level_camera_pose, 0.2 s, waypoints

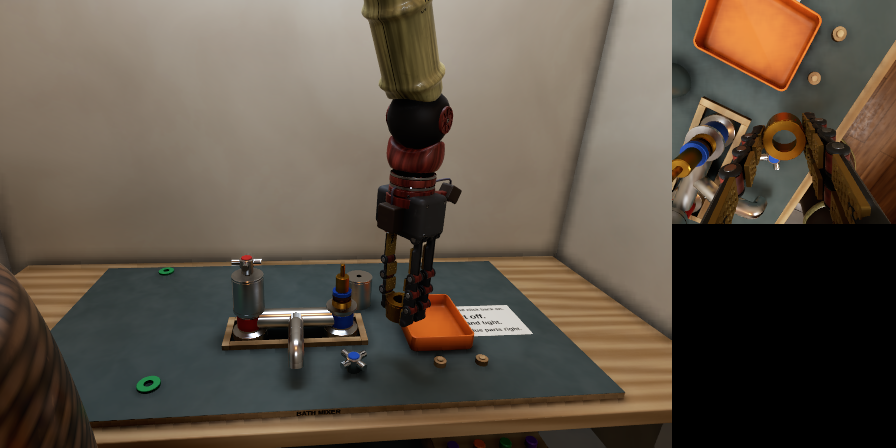R 108 328 554, -1 100 0, 58 0 -81, 41. Base. Camera 448, 1 34 94, 100 -3 0
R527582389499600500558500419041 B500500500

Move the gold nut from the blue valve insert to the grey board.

R528595387500600500556500417032
